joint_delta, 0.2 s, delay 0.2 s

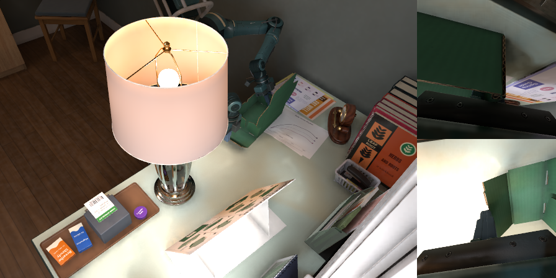R joints 90 34 -86 94 -91 95 -124, 483 -142 63, 1 -3 -100, -8 100 -3, 0. L joints 91 58 -102 128 -130 75 -97, 462 218 27, 55 5 -83, -8 100 1, 9. Torso joints 224. Base. Camera 1052 -916 1136, -43 50 -75, 72 70 5

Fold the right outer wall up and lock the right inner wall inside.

R500491503496504499504500 L487497489501468494514495 T499 B500500500
